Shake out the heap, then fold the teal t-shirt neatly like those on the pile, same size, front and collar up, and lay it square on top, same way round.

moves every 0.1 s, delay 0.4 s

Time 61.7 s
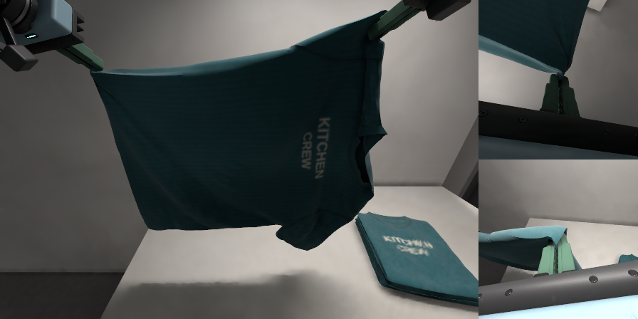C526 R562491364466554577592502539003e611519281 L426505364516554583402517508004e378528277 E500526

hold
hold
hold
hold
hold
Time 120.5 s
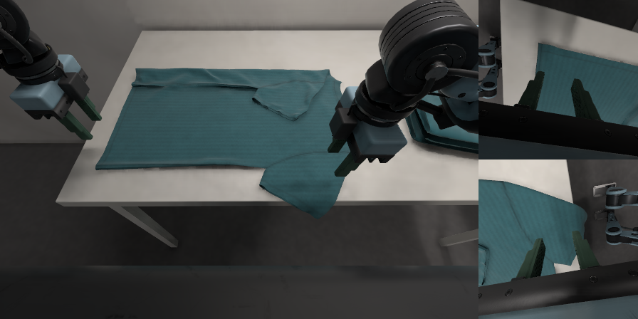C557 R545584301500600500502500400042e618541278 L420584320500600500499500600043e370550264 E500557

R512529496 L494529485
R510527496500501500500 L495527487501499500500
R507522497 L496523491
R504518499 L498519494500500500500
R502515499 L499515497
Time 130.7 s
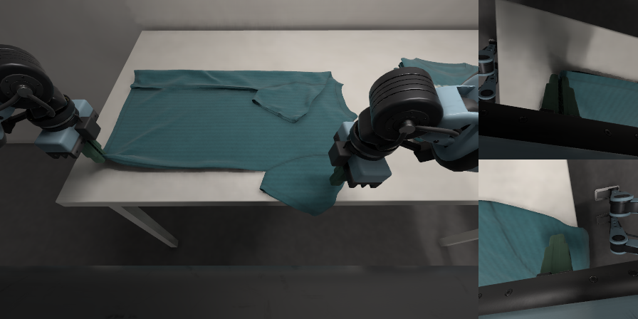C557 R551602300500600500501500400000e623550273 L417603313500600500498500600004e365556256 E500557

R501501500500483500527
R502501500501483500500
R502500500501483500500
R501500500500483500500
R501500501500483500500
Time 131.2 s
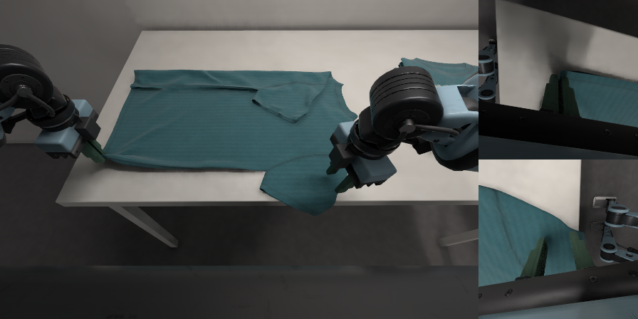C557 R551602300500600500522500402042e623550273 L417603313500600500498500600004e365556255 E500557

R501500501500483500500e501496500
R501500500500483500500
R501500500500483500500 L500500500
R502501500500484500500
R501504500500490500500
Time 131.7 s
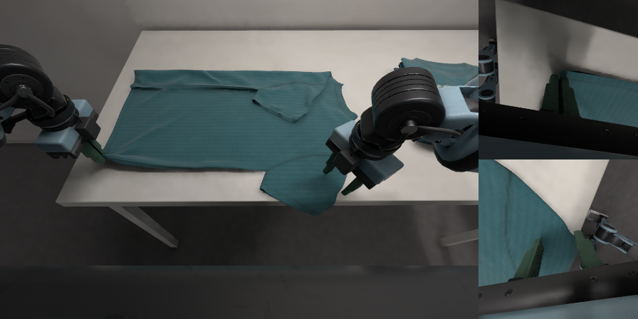C557 R552602300500600500552500414048e624550272 L417603313500600500498500600004e365556255 E500557

R500507500
R500509500
R500508500
hold
R500501500
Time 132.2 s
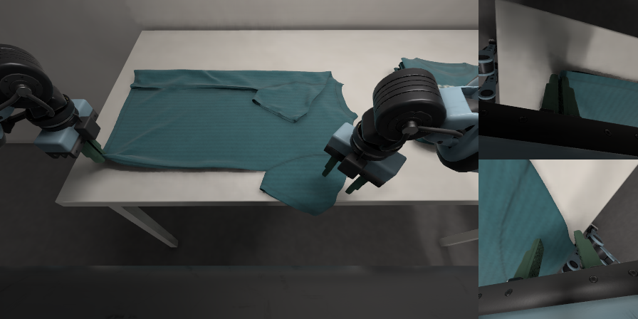C557 R552603300500600500571500430048e624549272 L417602313500600500498500600004e365556255 E500557

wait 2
R500501500
R500502500
R500502500
R500502500
R500502500500500500492
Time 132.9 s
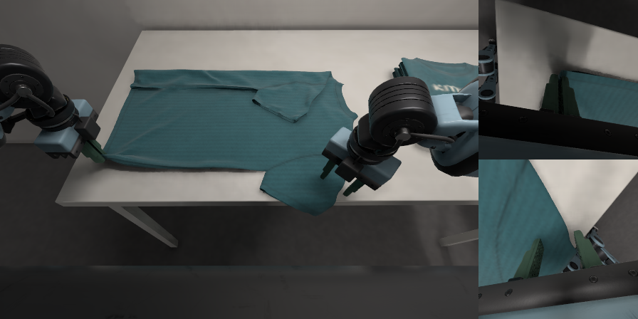C557 R552605300500600500571500430048e624550271 L417603313500600500498500600004e365556255 E500557

hold
hold
R500501500
R500502500500500500492
hold
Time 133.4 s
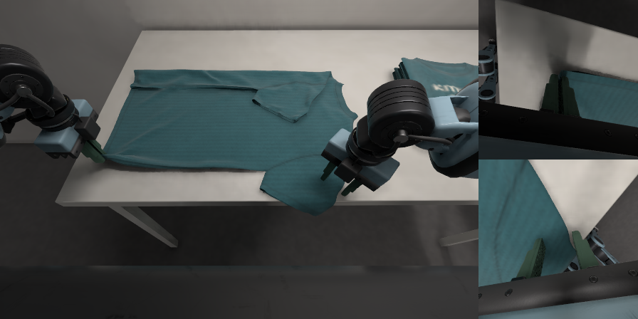C557 R552606300500600500571500430039e624551271 L417603313500600500498500600004e365556255 E500557

hold
R500501500
R500502500500500500490
R500503500500500500490
R500503499
hold
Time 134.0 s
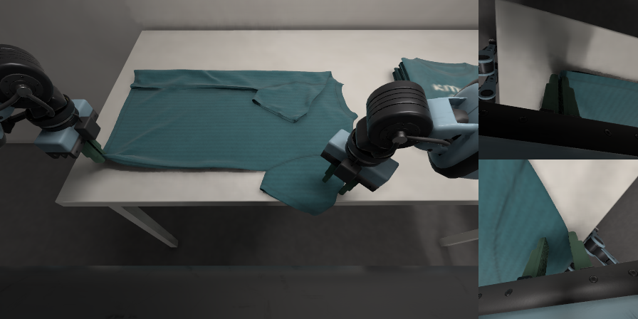C557 R552607300500600500571500430032e624551271 L417603313500600500498500600004e365556255 E500557

R500503499500500500493
hold
hold
hold
R501502499499500500493
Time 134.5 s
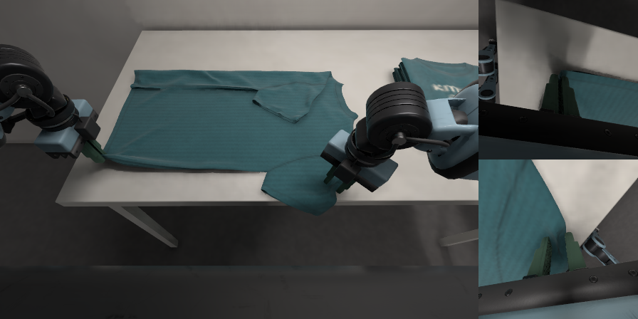C557 R552607301500600501571501430022e624551271 L417603313500600500498500600004e365556256 E500557

hold
R501503500
hold
R500503500499500499495
hold
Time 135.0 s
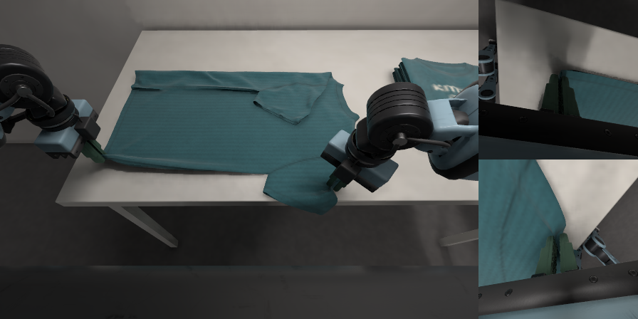C557 R552607300500600501571501430007e624551271 L417603313500600500498500600004e365556256 E500557

R500502500500500500500
hold
hold
hold
R501503500
hold
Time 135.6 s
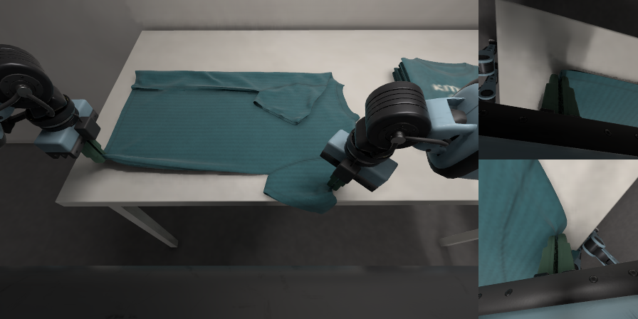C557 R552607301500600500571500430003e624551272 L417603313500600500498500600004e365556256 E500557

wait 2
R500490503499506499500 L500494503
R501476507499512499500 L500488506
R500469510500514500500 L501485508
R500470510500514500500 L501486507
R500474514499514500500 L500486509
R500477518500515500500 L500488511
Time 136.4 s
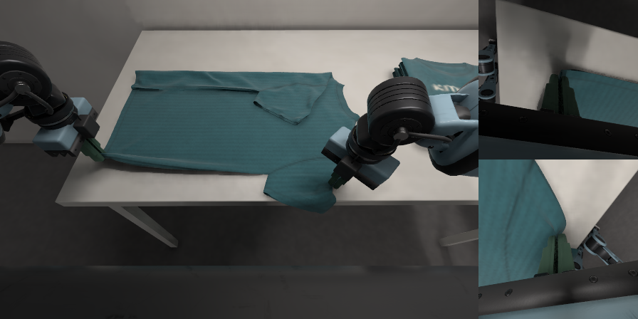C557 R552606301500600500569500427003e624551272 L417602313500600500498500600004e365556256 E500557

R500480519500515500500 L500489512
R500480519500515500500 L500489512
R501480520500516499500e491487509 L500489511
R500482518500515499500 L500489510
R500489511500509500500 L500493507
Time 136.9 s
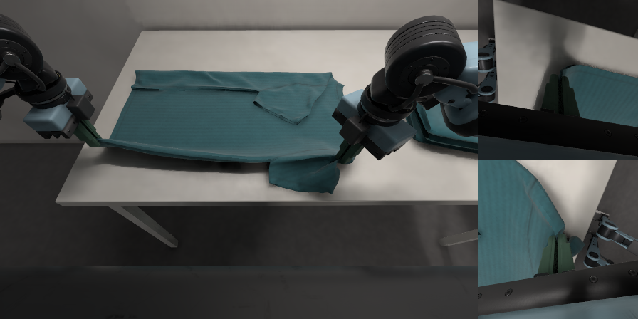C557 R552590309500600500545500410003e622545275 L417593319500600500498500600004e367554260 E500557

hold
hold
R500500500
B501500500
B509500500
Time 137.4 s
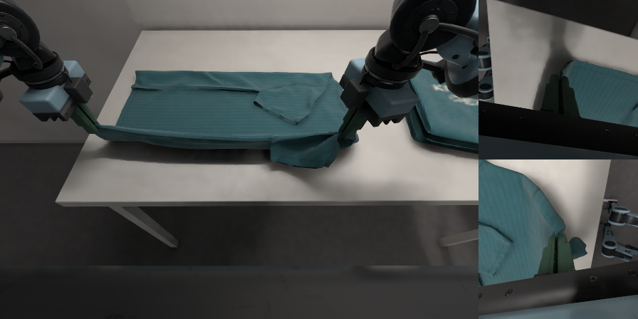C557 R552582317500600499524499403003e618540279 L417589324500600500498500600004e370553264 E500557

B523500500
B538500500
B545500500
B543500501
B531500501
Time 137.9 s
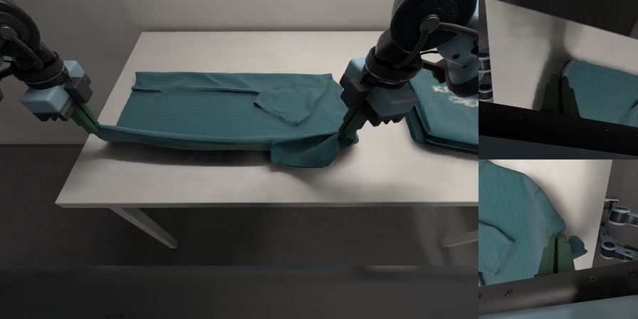C557 R552581317500600500524500403003e618540279 L417588324500600500498500600004e370553264 E500557

hold
hold
hold
hold
hold
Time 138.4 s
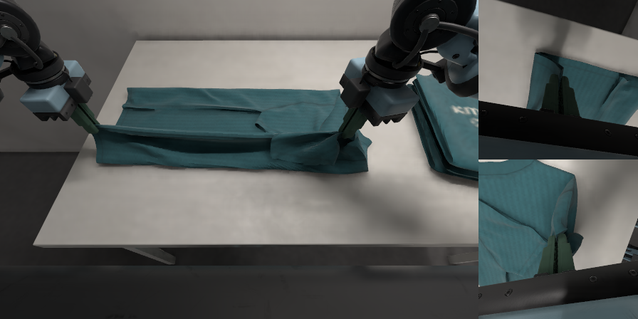C558 R552582316500600499523499403003e618540277 L417589323500600499498501600004e370552263 E500557

hold
hold
hold
hold
hold
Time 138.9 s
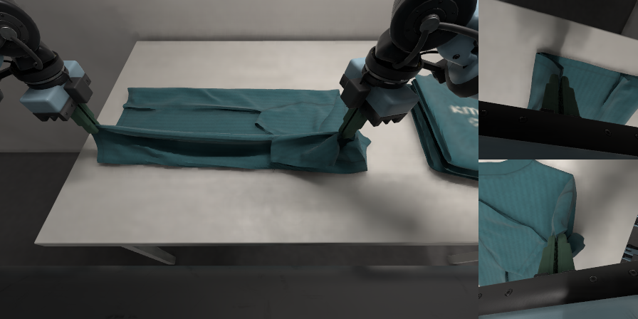C557 R552581317500600499523499403003e618540278 L417589324500600500498500600004e370552264 E500557

R500503509498506500500 L500503503498500500500
R500505518497511499500 L500505506496500500500
R500507522496513499500 L500506508495500500500
R500507522497513499500 L500506508495500500500e507497509
R500506521497513499500 L501506507495500500500e507495509
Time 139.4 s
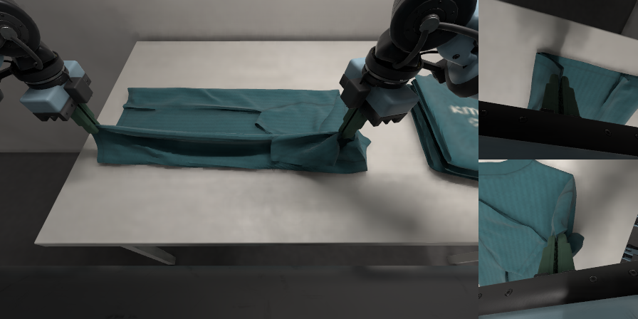C557 R552581317500600499523499403003e618540279 L417589324500600500498500600004e370553264 E500557

R501506521497514499500 L501506507495501500500e507497508
R501507520497514499500 L500507507495501500500e508497509
R500509519497513498500 L500507508496500500500e508496509
R500511517496512498500 L500508507496500500500e508496509
R500514515496512498500 L500509506495500500500e508498508
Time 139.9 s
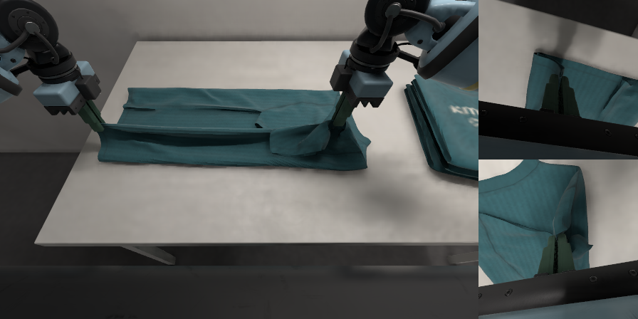C557 R552585329500600492498492400003e611541284 L417592328500600490498510599004e374552269 E500557

R500516513496512498500 L500510506495500500500e510501510
R500516512497511498500 L500510506495500500500e510502509
R500517512497511497500 L500511506495500500500e511501510
R500517512496511497500 L501510506495500500500e511499509
R500517512496511498500 L501511506495500500500e512499510
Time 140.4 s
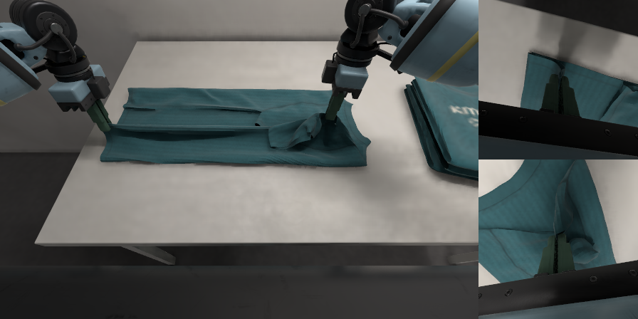C557 R552591338501599484474485405003e604543289 L417596332500598481499519598004e378551274 E500557

R501515511497511498500 L500510506496500500500e511499509
R501510507498507499500 L500506504
L500502501499500500500
hold
hold
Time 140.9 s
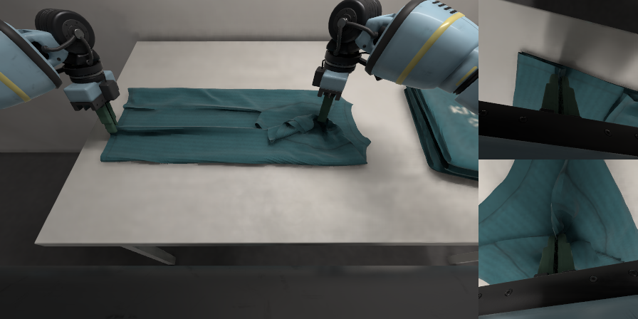C557 R552600344500597476454479413003e595547293 L417602335501596472499528596004e384551279 E500557

R500500500500500499517 L500500499500500500516
R500501500
R499501500500500500500 L500500499
R500501500 L500500498
R500501499
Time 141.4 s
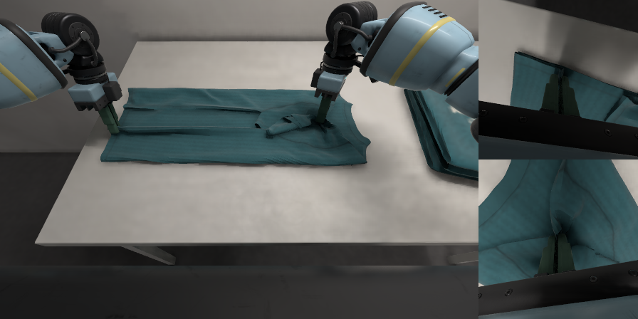C557 R552602345500597475451479416003e593548294 L417603335501596470499530596004e386551280 E500557

R500500499500499500504 L500499499501500500504
R499493498503495501500 L500492498503500500500
R499485497505491501500 L499485498505500500500
R499481496506489502500 L499481498506500500500
R498481496507488502500 L499482498506500500500
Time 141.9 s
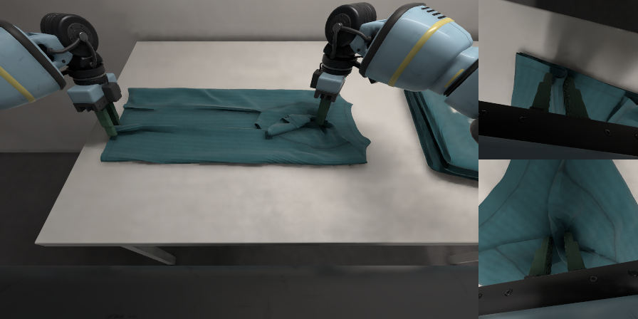C557 R552602345501597475451479416024e593548294 L417603335501596471499529596024e385551280 E500557

R499481497507489502500 L499482499507500500500
R498482497506489502500 L499482499507500500500
R498482496506489502500 L499482498506500500500
R499482496506489501500 L499483498506500500500
R500489498504493501500 L500489499
